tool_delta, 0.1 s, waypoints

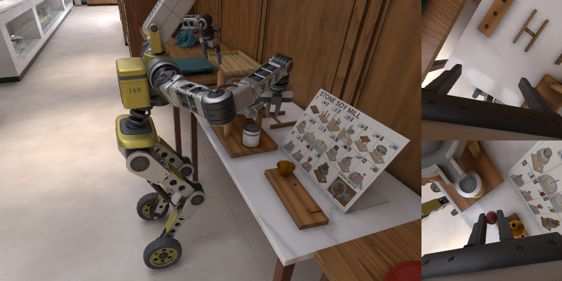R 235 472 929, 3 97 25, 100 -1 -8, 21. L 15 445 1527, 20 97 16, 62 0 -79, 110. Base. Camera 697, 0 54 84, 100 -1 0

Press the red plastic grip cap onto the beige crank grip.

R582442456512501457480 L500500500499500500500 B500500500
